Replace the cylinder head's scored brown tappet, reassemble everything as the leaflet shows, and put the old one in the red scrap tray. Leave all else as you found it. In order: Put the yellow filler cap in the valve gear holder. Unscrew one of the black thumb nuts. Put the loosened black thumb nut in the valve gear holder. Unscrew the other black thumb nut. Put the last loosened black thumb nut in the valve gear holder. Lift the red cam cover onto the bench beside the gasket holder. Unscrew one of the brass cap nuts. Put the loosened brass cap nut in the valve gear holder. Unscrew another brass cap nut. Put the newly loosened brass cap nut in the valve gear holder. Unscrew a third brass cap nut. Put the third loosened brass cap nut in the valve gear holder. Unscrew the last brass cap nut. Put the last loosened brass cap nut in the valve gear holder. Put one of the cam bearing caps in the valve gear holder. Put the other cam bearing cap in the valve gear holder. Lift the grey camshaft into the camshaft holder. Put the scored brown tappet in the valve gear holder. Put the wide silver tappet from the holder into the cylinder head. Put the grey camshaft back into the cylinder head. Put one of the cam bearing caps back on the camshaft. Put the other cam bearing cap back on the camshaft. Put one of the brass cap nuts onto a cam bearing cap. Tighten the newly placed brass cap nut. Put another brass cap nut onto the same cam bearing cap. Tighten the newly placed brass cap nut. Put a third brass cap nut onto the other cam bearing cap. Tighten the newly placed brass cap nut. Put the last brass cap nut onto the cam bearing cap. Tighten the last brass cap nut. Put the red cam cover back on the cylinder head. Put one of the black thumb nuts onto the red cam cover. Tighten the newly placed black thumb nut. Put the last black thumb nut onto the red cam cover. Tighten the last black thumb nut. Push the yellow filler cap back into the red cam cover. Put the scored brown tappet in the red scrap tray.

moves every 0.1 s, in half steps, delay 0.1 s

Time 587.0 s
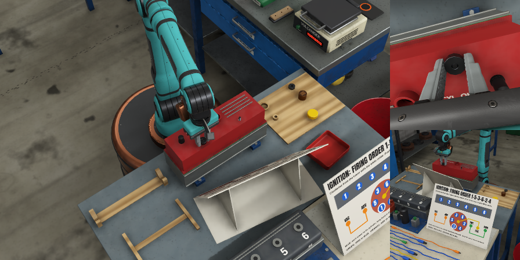C554 R477840479500600500416500445026

R501498503500500500500
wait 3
R501498503500500500514
R501498503500500500510
hold
hold
R499498502500490500500
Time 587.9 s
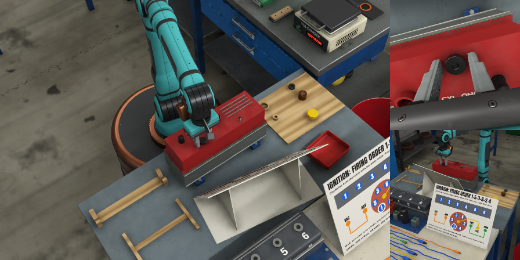C554 R478840479500600500416500445036

R499498502498452499500
R501498503498414499500
R500496503500386500500
R500496503500376500500
R500498500500372500500
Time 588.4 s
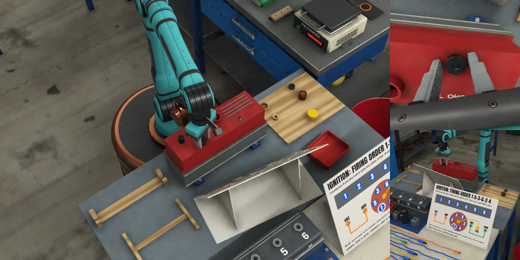C554 R478840479500600500456500410036

R499498503498370501500
R500498502498370500500
R500498504498370500500
R499498502500370500500
R499498502500370500500
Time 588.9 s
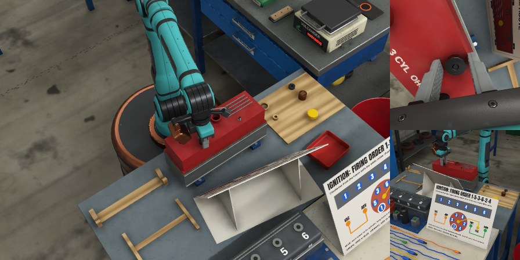C554 R478840479500600500546500411036

R499498502500370500500
R500498503500372500500
R499498503498372501500
R499498502498370501500
R498498502500370498500
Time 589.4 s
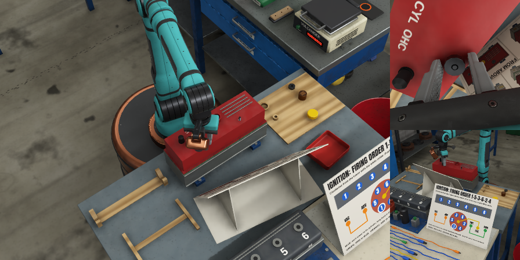C554 R478840479500600500600500493036

R500498502500370498500
R499498502500370500500
R501496503500370500500
R500496503500372500500
R499498503500372500500
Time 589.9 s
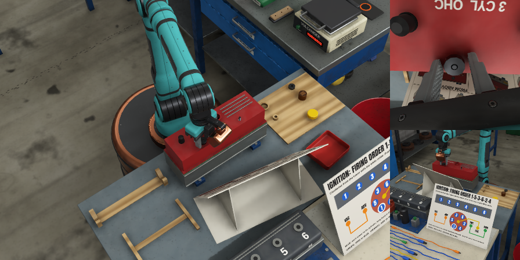C554 R478840479500600500548500587036

R499498503500370500500
R498498502500370500500
R500498502500370500500
R500498502500370500500
R499498502500370500500
